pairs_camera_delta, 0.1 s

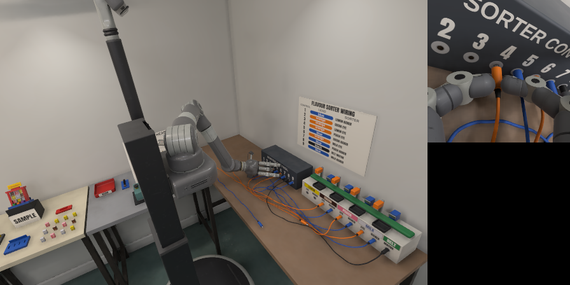R 360 172 1411, 97 13 22, 23 -7 -97, 5, tips 0 -16 158, 30 95 176, 0 12 160, -30 94 176. Base. Camera 882, -14 -88 -45

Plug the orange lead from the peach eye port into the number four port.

position x=-3 y=+3 z=-2 rotation rx=-0.3 ry=-0.3 rz=+1.2 grip=+5 thumb thumb_x=+0 thumb_y=-3 thumb_z=+0 index index_x=+0 index_y=+1 index_z=-1 middle middle_x=+0 middle_y=+3 middle_z=+0 ring ring_x=+0 ring_y=+0 ring_z=+0 | base forward=+0 left=+0 turn_left=+0.0
